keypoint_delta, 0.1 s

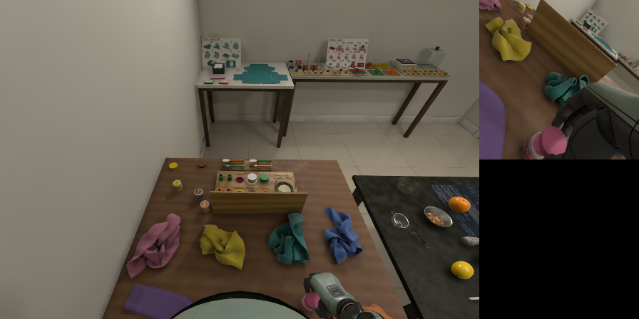R 245 803 174, 0 100 0, -16 0 99, 39, tips 19 26 148, 30 86 150, 8 83 150, -13 52 67. Base. Head 0 44. Camera 889, 0 70 72, 100 0 0

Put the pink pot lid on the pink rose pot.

R494525501498500515503500485t503528493i498484496m500489496r500500500 B500500500
